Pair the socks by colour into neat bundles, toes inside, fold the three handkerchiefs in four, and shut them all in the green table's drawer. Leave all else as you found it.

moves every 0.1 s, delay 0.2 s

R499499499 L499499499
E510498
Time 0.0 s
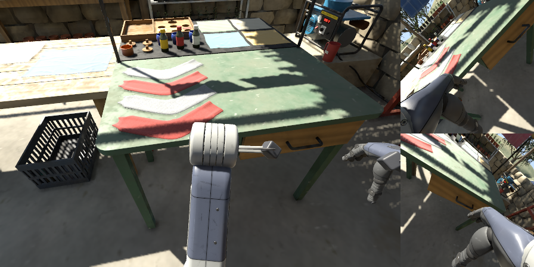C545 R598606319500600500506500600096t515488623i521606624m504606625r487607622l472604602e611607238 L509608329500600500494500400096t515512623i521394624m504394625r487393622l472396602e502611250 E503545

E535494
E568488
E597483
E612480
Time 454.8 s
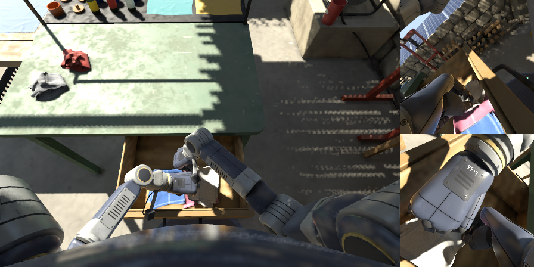C564 R489697306537593500407537499000t516540624i523553626m502546625r488547622l472549609e549630257 L489696282519598500402519499000t513461625i521449626m502450626r487453622l472452609e426623220 E500564

R494510500 L494511499
R496508499 L496509499
R498504500500500500500
hold
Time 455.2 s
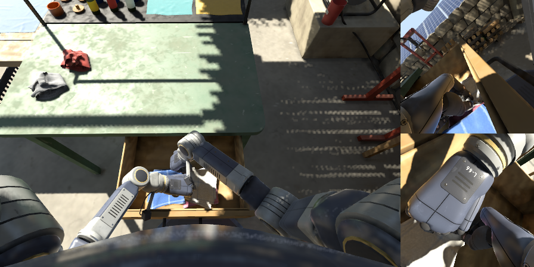C564 R486701306539592501408539499000t516540624i523553626m502546625r488547622l472549609e547629260 L486701282519598500402519499000t513461625i521449626m502450626r487453622l472452609e427623221 E500564

R500500499 L500500499
hold
hold
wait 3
R501499500
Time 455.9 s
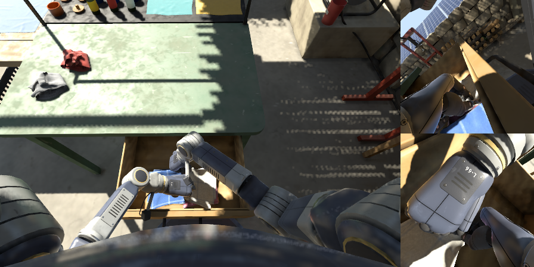C564 R486702306539592500408539499000t516540624i523553626m502546625r488547622l472549609e547629261 L486702282519598500402519499000t513461625i521449626m502450626r487453622l472452609e427623221 E500564

hold
hold
R501500499
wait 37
Rm503491495
Rt503527487i497485493m502495496r499504500l500503500 Lt505470486i498516493m503507496r500497500l500496500
Rt500507495i498502499m501508499r499509500l499510501 Lt503491495i500497500m502495499r500490500l499489501
Rt499490500i499513500m501515500r499518500l499517501 Lt502509499i499486500m501488499r500485500l499482501
Rt499485501i499511499m500519502r500519501l500517500 Lt502515500i499484500m501486500r500484500l500483500
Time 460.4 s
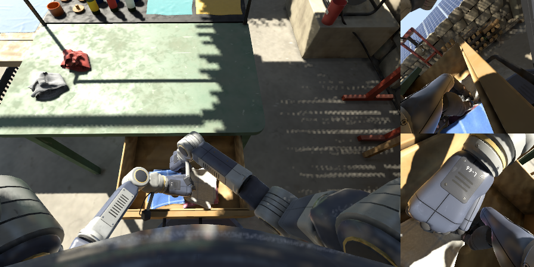C564 R486702306539592500408539499000t516540624i522554626m502547625r487549622l472550609e547629260 L486702282519598500402519499000t513460625i522449626m503450626r487451622l472450609e427623221 E500564

Rt499481502i500512499m502517501r501512500l501510499 Lt501518501i499484499m501485500l501490499
Rt500491501i500505499m501509500l501506499 Lt500509501i500493499m501492500r500493500l501495499
Rt500498500i500502500m501502499 Lt500502500i500499499
Li500502500m500501500
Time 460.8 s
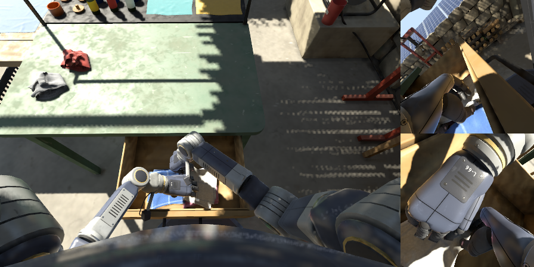C564 R486702306539592500408539499028t515525624i521568625m504568625r487568622l472568609e547629260 L486702282519598500402519499028t515475624i521431625m504432625r487434622l472432609e427623221 E500564

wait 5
L501500500
hold
hold
R499492499500500501500 L499492499
R497485499500500503500 L497485499500500501500
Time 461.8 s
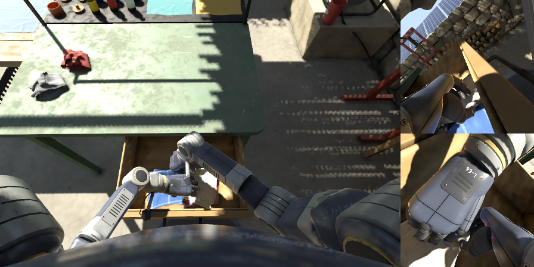C564 R486702306539592500408539499027t515526624i521568625m504568625r488568622l472570609e547629260 L486702282519598500402519499026t515474624i521433625m504433625r487432622l472430609e427623221 E500564

R498480500500500505500 L498480499500500502500
R500477500500500506500 L500477499500500503500
R502475499500500507500 L501476499500500503500
R502475499500500508500 L501476500500500503500
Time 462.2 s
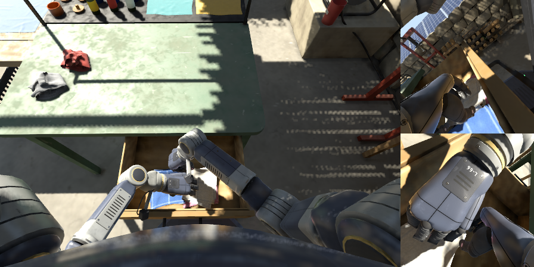C564 R485694306533594500406533499027t515526624i521568625m504568625r488568622l472570609e549630258 L485693282516599500401516499026t515474624i521433625m504433625r487432622l472430609e425621219 E500564

R502479500500500508500 L501479499500500503500
R502483499500500506500 L501483499500500502500
R501491499500500503500 L500491499
hold
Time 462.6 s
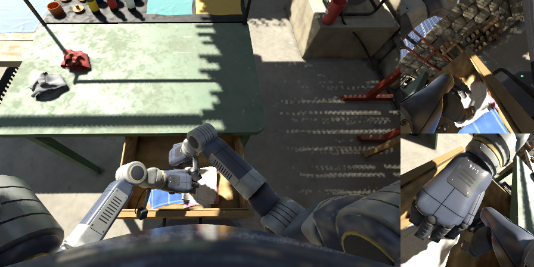C564 R485684306522598501402522499027t515526624i521568625m504568625r488568622l472570609e551630253 L485684282513599500401513499026t515474624i521433625m504433625r487432622l472430609e423620217 E500564

hold
hold
R503497499500500501500 L501498499
R507494499 L500496499500500501500
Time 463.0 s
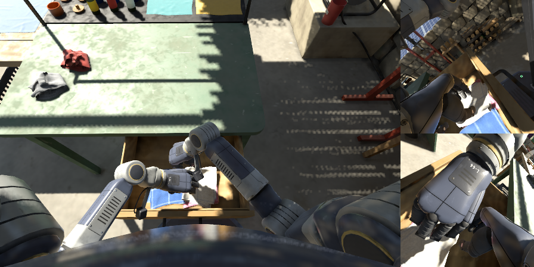C564 R485684306521598500402521499027t515526624i521568625m504568625r488568622l472570609e551630253 L485684282512599500401512499026t515474624i521433625m504433625r487432622l472430609e423620217 E500564

R509493499500500501500 L499496499
R510492500500500502500 L499496499500500501500
R512491500500500502500 L499495499500500502500
R513490500500500502500 L500495499
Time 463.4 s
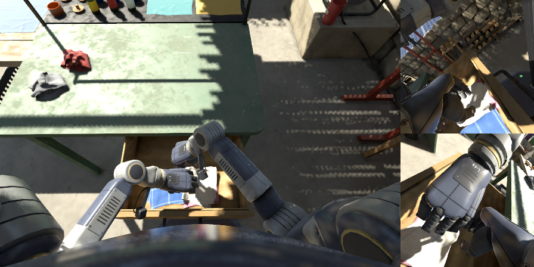C564 R488681306519598500402519499027t515526624i521568625m504568625r488568622l472570609e552630250 L485682282511599500401511499026t515474624i521433625m504433625r487432622l472430609e423620217 E500564

R515489501500500502500 L500495499500500502500
R517488501500500503500 L500495499500500502500
R518487501500500503500 L500496500500500503500
R519485502500500503500 L500496499500500503500
